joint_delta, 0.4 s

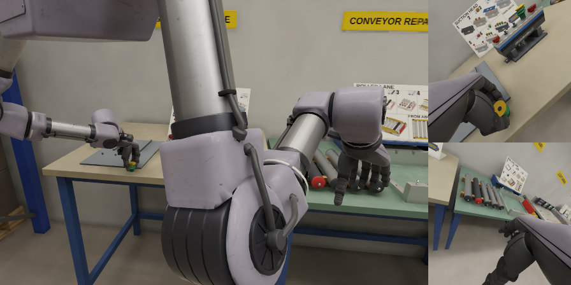R joints -15 22 125 14 -71 13, 400 -340 167, 0 0 -100, 100 0 0, 96, tips 15 -12 123, 26 105 124, 5 106 125, -16 106 122, -40 102 103. L joints -37 13 108 -19 -43 53, 257 381 24, 0 0 -100, -85 -52 0, 24, tips 15 -25 124, 22 -65 126, 5 -63 125, -11 -40 64, -27 -38 58. Torso joints 632. Base. Camera -161 -480 444, 67 66 -33, 71 -70 2

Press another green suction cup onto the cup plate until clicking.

Rt500500500i500500500m500500500r500500500l500500500 L498502508503494498484t501480494i499512497m500508497r500500496l500500497 B500500500
